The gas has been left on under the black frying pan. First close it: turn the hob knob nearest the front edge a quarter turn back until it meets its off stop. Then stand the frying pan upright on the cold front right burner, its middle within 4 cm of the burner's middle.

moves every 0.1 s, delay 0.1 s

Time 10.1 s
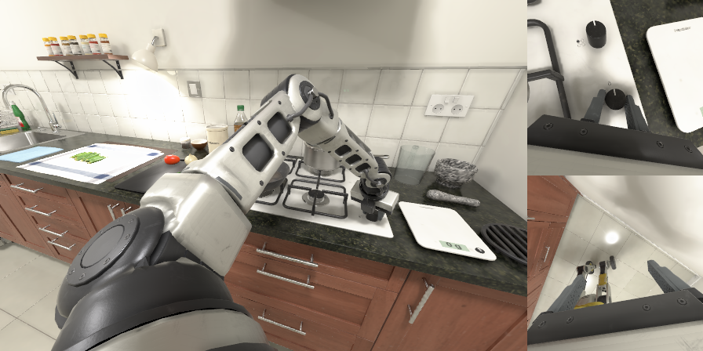C527 R611537197500600500545500411110e574498137 L587601379536586536573499431035e511513340

L499500501499491500500
L499500502499492500500e502503500
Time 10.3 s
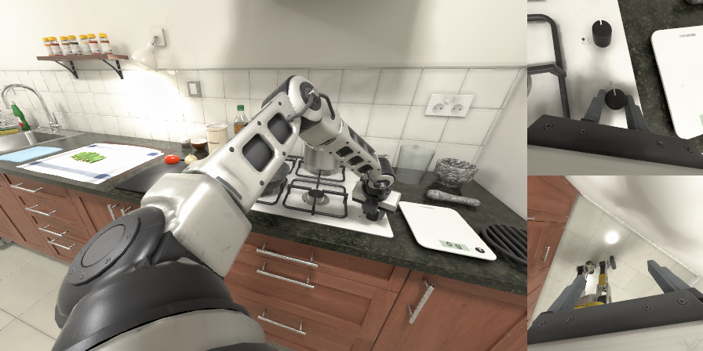C527 R611537197500600500545500411110e574498137 L587601379534586538576499435035e511514340

L500500502500494500500
hold
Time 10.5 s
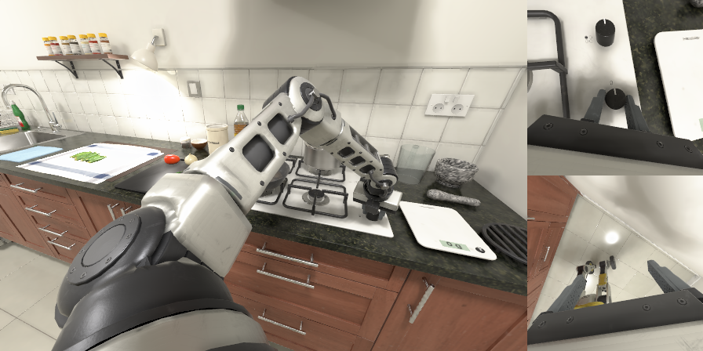C527 R611537197500600500545500411110e574498137 L587601379532586539579499439035e511514340

L500500500500501500500
hold
